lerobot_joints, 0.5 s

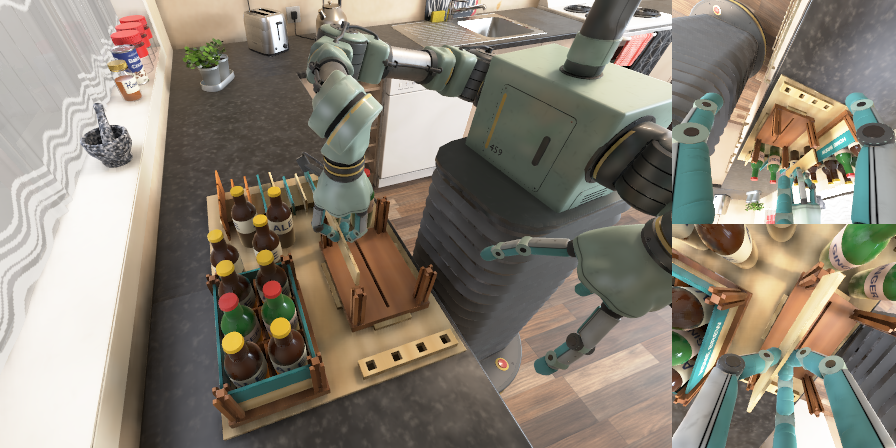R joints 105 7 -92 81 -115 117 40, 502 16 176, 0 -6 -100, -100 9 0, 0, tips 0 -11 146, 6 4 144, -4 4 145. L joints 100 73 -63 129 -101 118 76, 339 279 242, 13 -31 -94, 63 76 -16, 142, tips 0 82 147, 71 -41 147, -71 -40 147. Torso joints 375. Base. Camera 659 373 607, -26 -64 -72, -92 40 -2
{"right_j1.pos": 105.4, "right_j2.pos": 7.1, "right_j3.pos": -92.0, "right_j4.pos": 81.2, "right_j5.pos": -115.2, "right_j6.pos": 117.2, "right_j7.pos": 40.1, "right_grip.pos": 0, "right_thumb_x.pos": 0.0, "right_thumb_y.pos": -11.3, "right_thumb_z.pos": 145.5, "right_index_x.pos": 6.1, "right_index_y.pos": 4.5, "right_index_z.pos": 143.8, "right_middle_x.pos": -3.8, "right_middle_y.pos": 4.3, "right_middle_z.pos": 145.2, "left_j1.pos": 99.5, "left_j2.pos": 72.8, "left_j3.pos": -62.6, "left_j4.pos": 129.5, "left_j5.pos": -101.4, "left_j6.pos": 117.8, "left_j7.pos": 76.3, "left_grip.pos": 100, "left_thumb_x.pos": 0.0, "left_thumb_y.pos": 82.4, "left_thumb_z.pos": 146.9, "left_index_x.pos": 70.7, "left_index_y.pos": -40.7, "left_index_z.pos": 146.6, "left_middle_x.pos": -70.6, "left_middle_y.pos": -40.5, "left_middle_z.pos": 146.9, "t1.pos": 375.1, "forward.pos": 0.0, "left.pos": 0.0, "turn_left.pos": 0.0}

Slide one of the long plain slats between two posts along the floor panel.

{"right_j1.pos": 102.2, "right_j2.pos": 8.4, "right_j3.pos": -91.3, "right_j4.pos": 84.0, "right_j5.pos": -116.7, "right_j6.pos": 114.2, "right_j7.pos": 43.7, "right_grip.pos": 22, "right_thumb_x.pos": 0.0, "right_thumb_y.pos": 15.5, "right_thumb_z.pos": 127.5, "right_index_x.pos": -22.6, "right_index_y.pos": -12.6, "right_index_z.pos": 117.3, "right_middle_x.pos": 24.8, "right_middle_y.pos": -14.8, "right_middle_z.pos": 115.5, "left_j1.pos": 99.5, "left_j2.pos": 72.7, "left_j3.pos": -62.6, "left_j4.pos": 129.4, "left_j5.pos": -101.4, "left_j6.pos": 117.8, "left_j7.pos": 76.3, "left_grip.pos": 100, "left_thumb_x.pos": 0.0, "left_thumb_y.pos": 82.3, "left_thumb_z.pos": 146.9, "left_index_x.pos": 71.4, "left_index_y.pos": -40.8, "left_index_z.pos": 146.9, "left_middle_x.pos": -71.0, "left_middle_y.pos": -40.6, "left_middle_z.pos": 146.7, "t1.pos": 375.1, "forward.pos": 0.0, "left.pos": 0.1, "turn_left.pos": 0.0}
